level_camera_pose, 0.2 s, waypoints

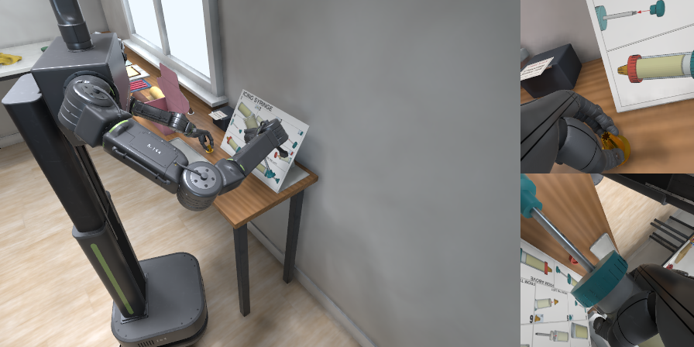R 0 596 911, 22 34 91, -88 47 4, 0, tips 13 31 101, 17 47 103, 4 35 98, -10 41 100, -23 54 91. L -241 837 1188, 29 94 -17, -49 -1 -87, 15, tips 13 -26 104, 20 -52 105, 5 -55 105, -8 -34 49, -18 -34 44. Base. Camera 1725, 0 64 77, 100 0 0
R500649478522534591412547504000t500500500i500500500m500500500r500500500l500500500 L440709547529594483451499413015t500500500i500500500m500500500r500500500l500500500 B500500500

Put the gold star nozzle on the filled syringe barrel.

Rt500520491i500491498m500498498r501498499l500499500 L440699546530594482450499413000t501492498i500505499m500505498l500499499
